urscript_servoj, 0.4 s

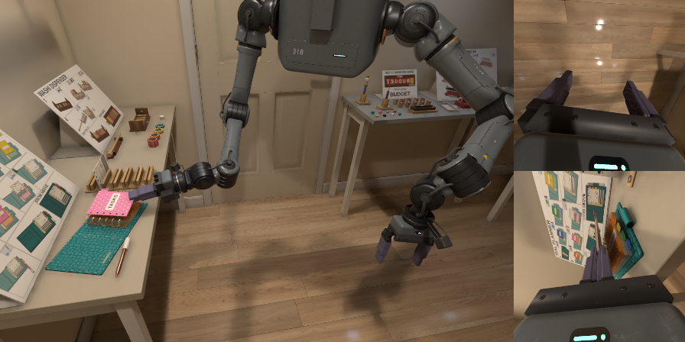R joints 13 8 -28 69 68 -17 -88, 593 -385 836, 68 -72 -14, -28 -7 -96, 2. L joints 16 55 -36 98 -68 -35 -51, 413 355 746, 15 -5 -99, 42 -90 11, 94. Torso joints 426. Base. Camera 1033 215 1361, -76 -35 -55, -42 91 1
servoj([0.2305, 0.1459, -0.4861, 1.2092, 1.1824, -0.2911, -1.5376]) # right
rq_move(249) # right
servoj([0.2879, 0.9614, -0.6211, 1.7067, -1.1932, -0.6063, -0.8864]) # left
rq_move(0) # left
set_torso([0.426])
set_base([0.000, 0.000, 0.0000])

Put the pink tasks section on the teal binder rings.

servoj([0.2269, 0.1498, -0.4875, 1.2039, 1.1740, -0.2932, -1.5410]) # right
rq_move(255) # right
servoj([0.2887, 0.9617, -0.6209, 1.7059, -1.1936, -0.6058, -0.8870]) # left
set_base([0.000, 0.000, 0.0003])
